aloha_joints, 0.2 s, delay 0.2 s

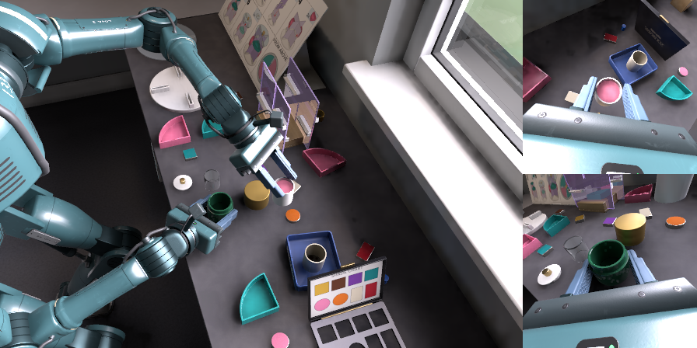R joints 6 2 -27 107 -140 51 -36, 458 68 770, 50 79 -36, 84 -54 0, 57. L joints 72 38 -77 100 -131 54 38, 592 73 865, 63 -38 -68, -51 -86 0, 43. Torso joints 287. Base. Camera 510 -493 1631, 4 61 -79, 100 1 5
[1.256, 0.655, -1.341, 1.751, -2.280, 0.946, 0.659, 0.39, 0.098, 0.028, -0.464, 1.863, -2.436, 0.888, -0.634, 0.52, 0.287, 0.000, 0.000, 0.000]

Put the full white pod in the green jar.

[1.227, 0.843, -1.356, 2.083, -2.202, 0.911, 0.575, 0.36, 0.098, 0.027, -0.464, 1.862, -2.436, 0.889, -0.634, 0.44, 0.288, 0.000, 0.000, 0.000]
